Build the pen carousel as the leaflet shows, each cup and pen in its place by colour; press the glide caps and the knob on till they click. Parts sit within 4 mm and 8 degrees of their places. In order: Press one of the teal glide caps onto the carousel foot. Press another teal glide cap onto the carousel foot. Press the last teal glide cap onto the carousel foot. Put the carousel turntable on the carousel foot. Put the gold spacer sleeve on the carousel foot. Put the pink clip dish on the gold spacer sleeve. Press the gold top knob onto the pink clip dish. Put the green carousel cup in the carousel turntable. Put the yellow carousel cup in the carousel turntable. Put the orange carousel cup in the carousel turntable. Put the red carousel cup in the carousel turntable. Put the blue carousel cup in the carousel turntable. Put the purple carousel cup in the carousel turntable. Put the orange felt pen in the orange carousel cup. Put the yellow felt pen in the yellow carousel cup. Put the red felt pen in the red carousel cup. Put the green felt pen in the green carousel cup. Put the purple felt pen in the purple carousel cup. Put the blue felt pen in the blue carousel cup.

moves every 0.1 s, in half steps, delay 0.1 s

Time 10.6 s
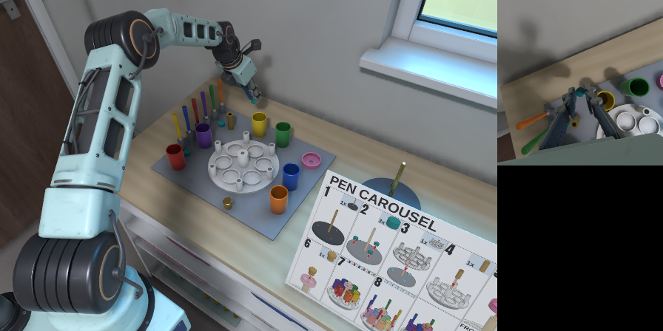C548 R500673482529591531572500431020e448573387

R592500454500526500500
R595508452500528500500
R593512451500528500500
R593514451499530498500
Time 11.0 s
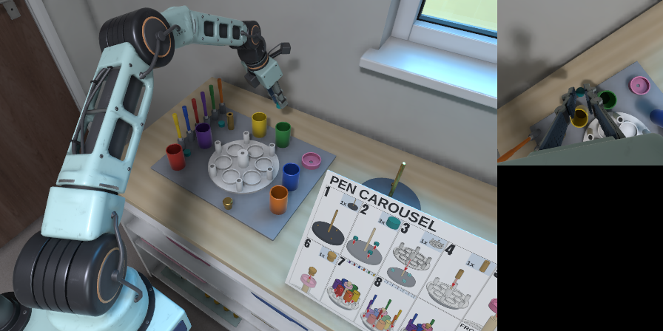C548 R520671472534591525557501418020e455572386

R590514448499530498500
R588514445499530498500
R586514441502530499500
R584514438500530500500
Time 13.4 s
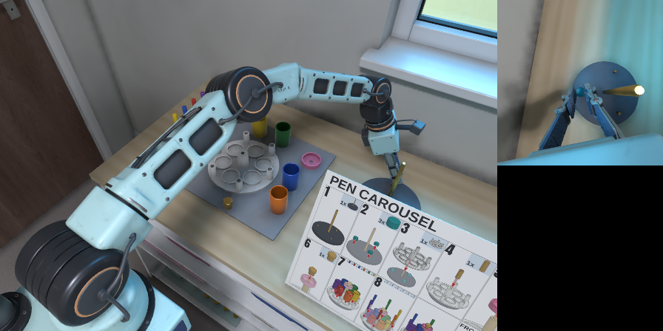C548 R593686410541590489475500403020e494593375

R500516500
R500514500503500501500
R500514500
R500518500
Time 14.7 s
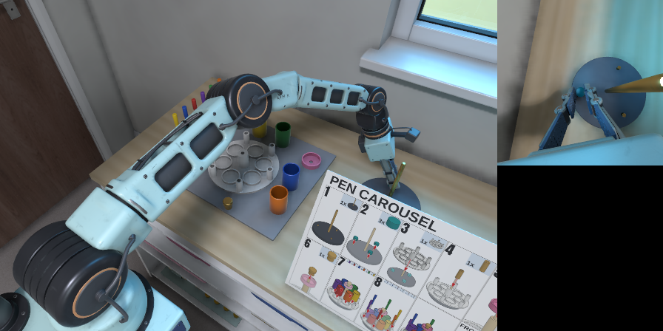C548 R593692410542590490475501403020e494596376

R498504501
R498498501
R498496501
hold
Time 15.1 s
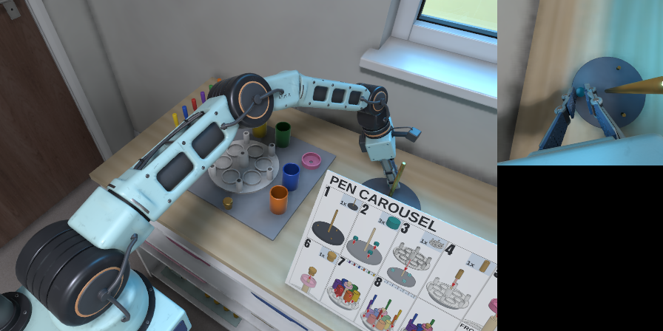C548 R593692410541591490475500403020e494596375

hold
R498496501500500500510
R498496501500500500507
hold
R500498500
R500486500
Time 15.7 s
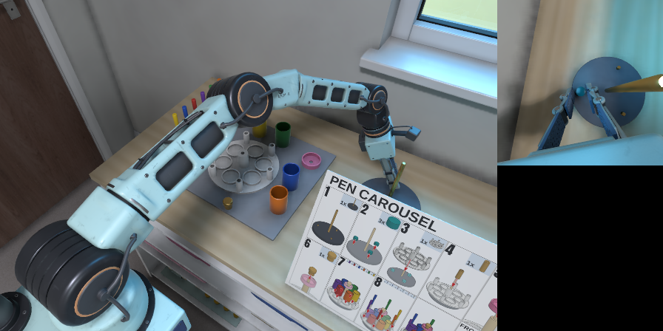C548 R593691410541590490475500403028e494596376

R500460500501496502500
R494430502501490502500e487448499
R485410503501484504500
R470404509499480506500
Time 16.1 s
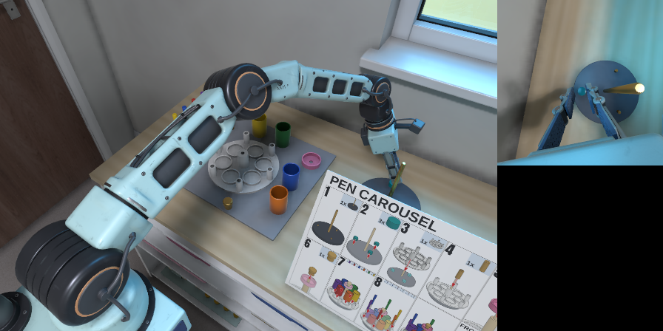C548 R593683410541591492479500402028e493589375

R454404510499476506500
R434420516500474507500
R420436521500474507500
R408454524498472508500
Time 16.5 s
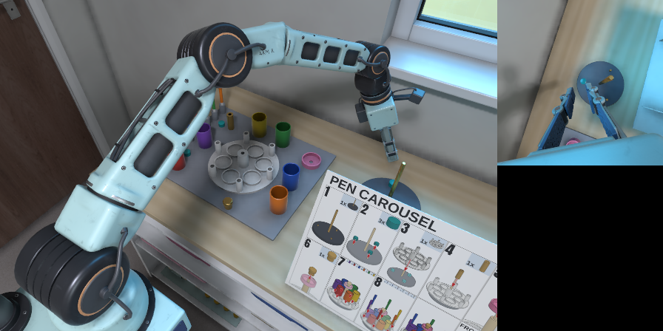C548 R583663413538592499496500400028e485569372

R402468526497470507500
R399480525498470508500
R397488527498468508500
R397492527497468509500
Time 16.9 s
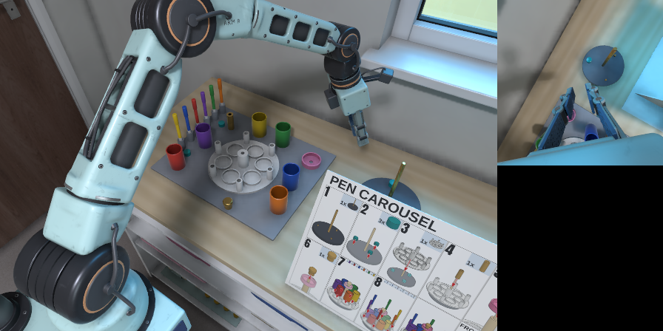C548 R562655418533594507519500402028e473554368

R395494528497466509500
R395494528496466508500
R396494525496466508500
R396494525494464509500
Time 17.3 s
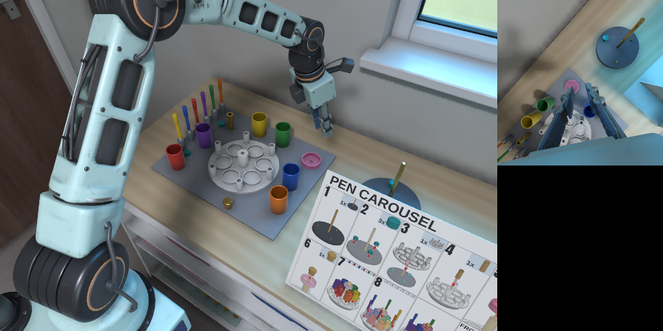C548 R539653424526596512543500410028e464545363

R399494525494464509500
R400496527496466508503
R395494528496466508500
R394494526493464507500
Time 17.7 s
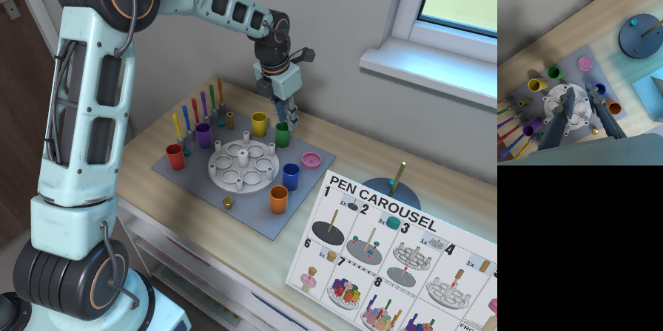C548 R517652430517597514565500424030e458540359

R397494527492464506500
R399496525493466505500
R394494526495466506500e471496503
R394494526492466506500
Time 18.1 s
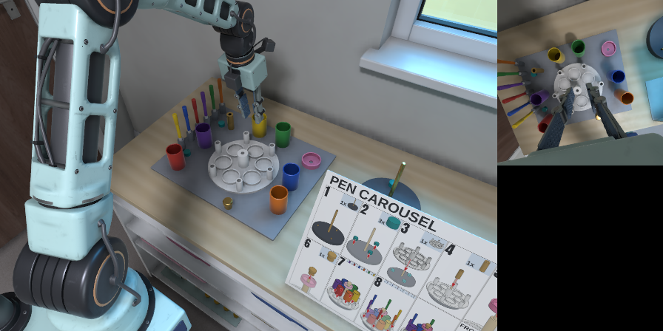C548 R494651435510599513583499444031e453538358

R395496528492466506500
R397504527493466505500
R399510525494468502500
R400526524494470502500
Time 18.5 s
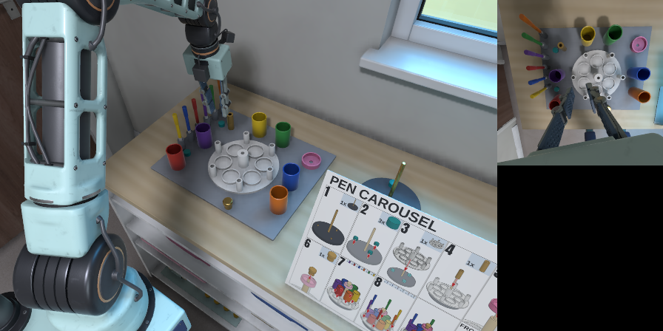C548 R472650441503600509595500467031e447539361

R408546524494472502500
R420566521494472502500
R435580518494472502500
R456592510494476502500
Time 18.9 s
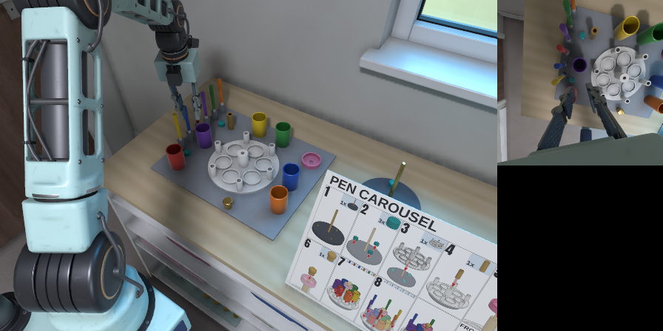C548 R451660446501600505599499489031e441545368

R473598506496478501500
R485592503498480501500
R492568503498486501500
R500542500498492501500
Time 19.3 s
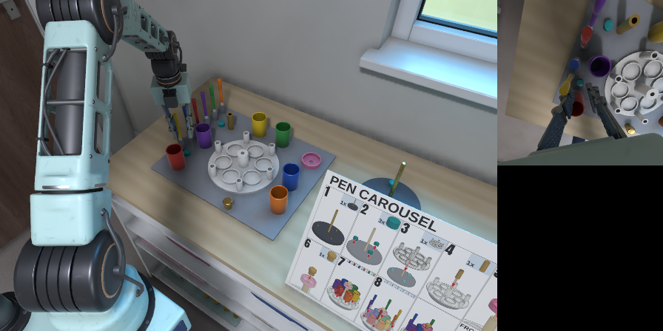C548 R444680448500600501600500506031e441556378

R500516500
R500502500
hold
hold
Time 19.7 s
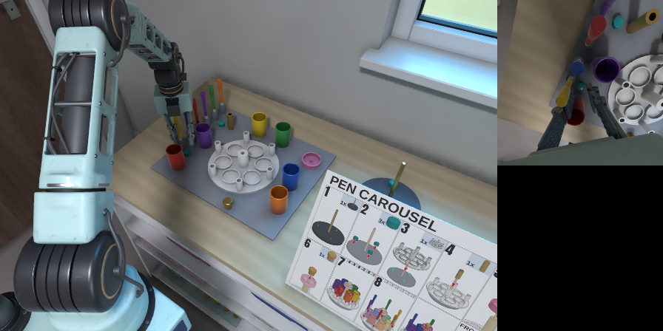C548 R444685448500600500599500510031e441559380

R502526496
R504550492
R503546493
R502524496
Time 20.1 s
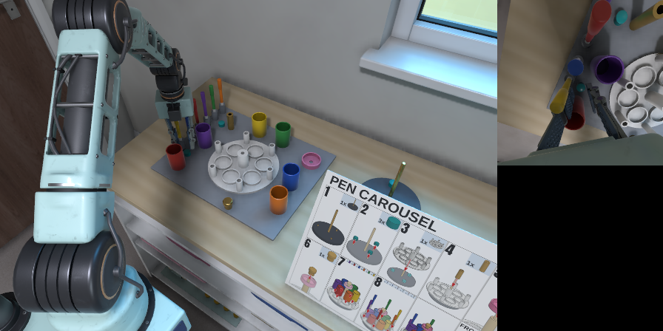C548 R444691447500600500600500510031e441562382

R501510497
hold
hold
R498500501500500500469
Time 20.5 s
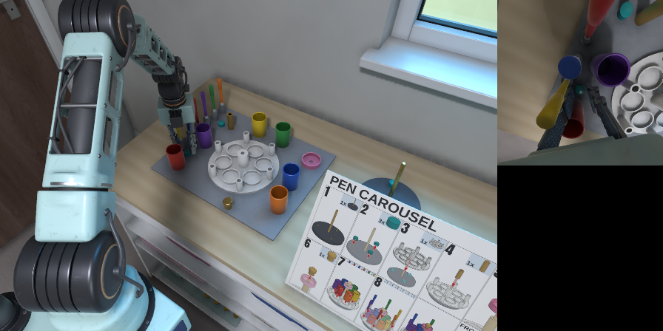C548 R445694446500600500600500510031e442564383

hold
R500500500
hold
hold
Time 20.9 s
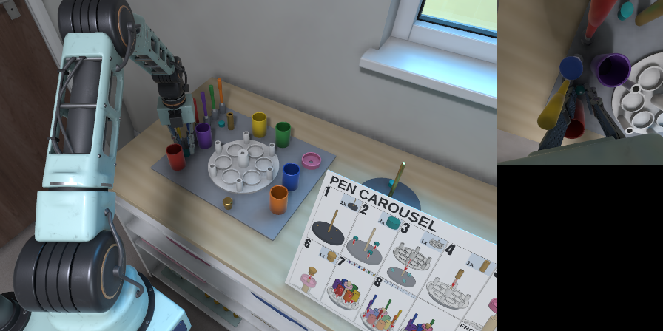C548 R445694446500600500600500510021e442564383

hold
hold
hold
R500472500500502500500
R502442499500504500500
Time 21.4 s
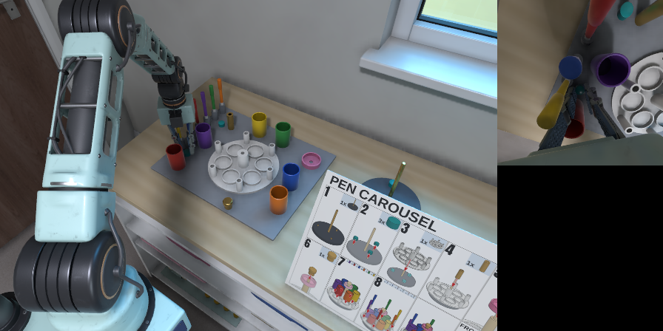C548 R445694446500600500600500510020e442564383

R506414498500508500500
R515402497500510500500
R532400493500512500500
R551406490500514500500
